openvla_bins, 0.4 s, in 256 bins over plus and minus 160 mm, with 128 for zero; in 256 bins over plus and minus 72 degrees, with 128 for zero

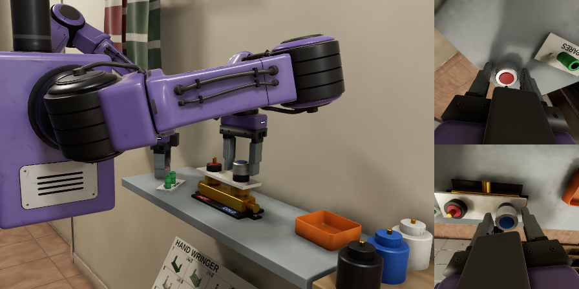R 55 51 936, -3 98 21, 80 15 -58, 56. L -160 78 1219, -3 98 21, -12 20 -97, 56. Base. Camera 347, 3 -98 -21

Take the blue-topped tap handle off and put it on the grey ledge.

128 128 128 128 128 128 0 132 104 118 128 129 128 153 128 128 128
